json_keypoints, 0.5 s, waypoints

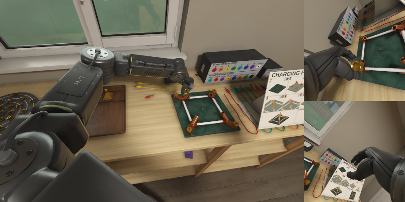R 511 -289 371, 58 27 -77, 70 32 64, 28, tips 13 19 105, 20 59 105, 5 60 105, -8 34 55, -18 33 50. L 643 159 144, -1 0 -100, -97 24 1, 31, tips 13 -17 104, 20 -60 105, 5 -62 105, -8 -35 47, -18 -35 43. Base. Head 32 48. Camera 121 41 630, 57 36 -74, 53 -85 0
{"right": {"points": [441.2, -321.6, 463.0, 494.5, -296.7, 355.7, 528.0, -281.3, 386.7], "thumb": [12.9, 18.9, 104.8], "index": [19.8, 59.4, 105.3], "middle": [5.1, 60.0, 105.3], "ring": [-8.2, 34.0, 55.5], "little": [-18.1, 32.8, 49.7]}, "left": {"points": [643.7, 158.6, 264.0, 618.0, 165.2, 144.2, 667.8, 153.0, 143.8], "thumb": [12.9, -17.1, 104.4], "index": [20.0, -60.4, 105.2], "middle": [5.5, -61.5, 105.4], "ring": [-8.0, -35.1, 47.0], "little": [-18.3, -34.7, 43.2]}, "base": [0.0, 0.0, 0.000], "head": [0.560, 0.837]}

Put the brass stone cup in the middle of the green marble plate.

{"right": {"points": [441.0, -322.4, 462.7, 494.5, -297.4, 355.5, 527.9, -282.0, 386.6], "thumb": [13.0, 19.0, 104.9], "index": [19.7, 58.9, 105.2], "ring": [-8.3, 34.0, 54.9], "little": [-18.0, 32.9, 49.7]}, "left": {"points": [681.2, 44.2, 277.3, 663.8, 50.4, 157.3, 698.4, 37.8, 157.3], "thumb": [13.5, -27.7, 102.5], "index": [19.5, -54.5, 104.1], "middle": [5.2, -55.3, 103.1], "ring": [-8.1, -34.3, 47.4], "little": [-18.1, -34.8, 43.3]}}
